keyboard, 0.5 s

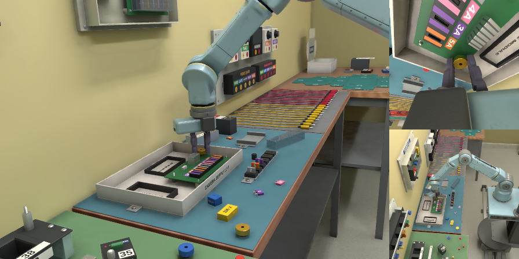R 10 309 906, 0 100 0, -96 0 -28, 23. Base. Camera 342, -2 27 96, 100 6 0

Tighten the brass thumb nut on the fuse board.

> a3 s9 e50 x4
